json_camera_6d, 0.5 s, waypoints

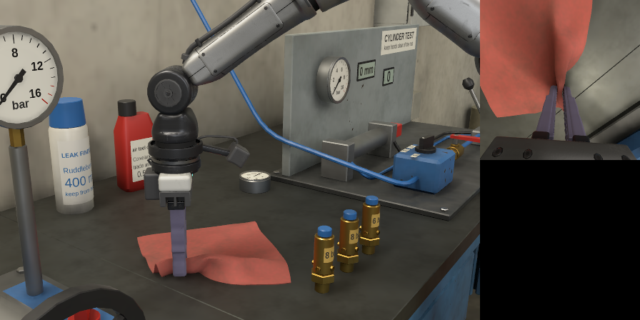R -82 141 740, 0 96 28, 4 28 -96, 11. Camera 361, 0 -96 -28
{"arm": {"position": [-0.082, 0.141, 0.740], "rotation": [0.999, -0.015, 0.042, 0.045, 0.282, -0.958], "gripper": 0.011}}

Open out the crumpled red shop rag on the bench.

{"arm": {"position": [-0.082, 0.128, 0.733], "rotation": [0.999, -0.015, 0.042, 0.045, 0.281, -0.959], "gripper": 0.006}}
